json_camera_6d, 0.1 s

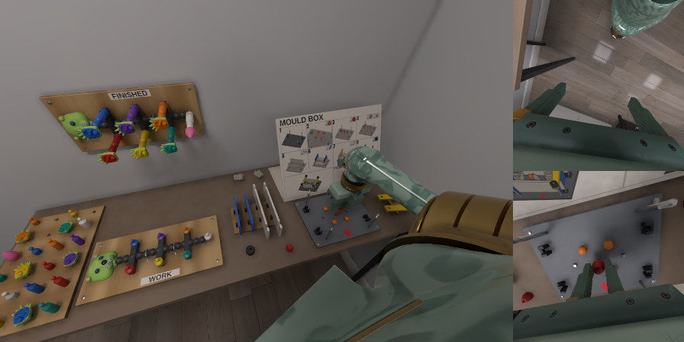R 275 126 634, -1 72 70, 96 -19 20, 22. L -463 451 181, 0 70 71, 47 63 -62, 110. Base. Head -36 44. Camera 580, 0 -72 -70
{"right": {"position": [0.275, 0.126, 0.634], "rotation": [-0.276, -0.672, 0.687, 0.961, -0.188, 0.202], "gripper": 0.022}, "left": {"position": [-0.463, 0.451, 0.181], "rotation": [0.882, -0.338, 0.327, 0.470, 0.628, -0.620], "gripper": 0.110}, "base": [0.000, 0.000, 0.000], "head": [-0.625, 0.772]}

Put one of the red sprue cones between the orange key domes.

{"right": {"position": [0.275, 0.129, 0.638], "rotation": [-0.268, -0.668, 0.695, 0.963, -0.181, 0.198], "gripper": 0.016}, "left": {"position": [-0.463, 0.451, 0.181], "rotation": [0.883, -0.338, 0.327, 0.470, 0.628, -0.620], "gripper": 0.110}, "base": [0.000, 0.000, 0.000], "head": [-0.625, 0.772]}
